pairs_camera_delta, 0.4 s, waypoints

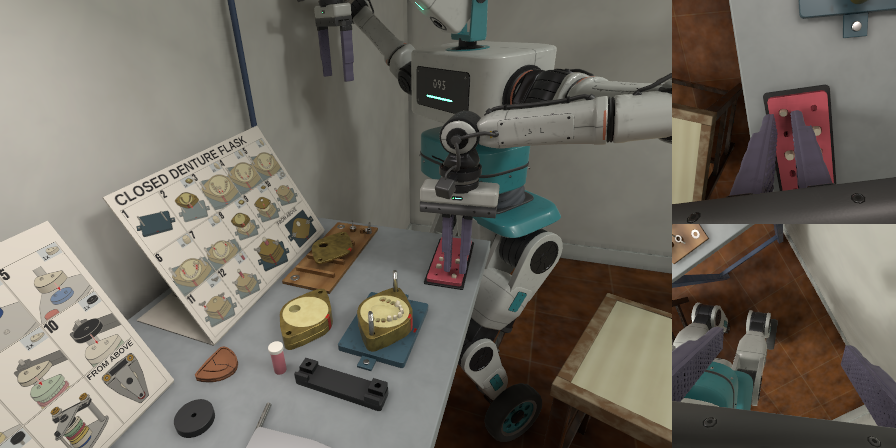R 4 -405 1122, 9 88 46, -41 -39 83, 128. L 230 79 803, 9 88 46, -92 -10 37, 17. Base. Camera 497, -9 -88 -46

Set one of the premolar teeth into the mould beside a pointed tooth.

R: position x=+0 y=+0 z=+0 | L: position x=+0 y=+9 z=+4 grip=-17 | base forward=+0 left=+0 turn_left=+0.0
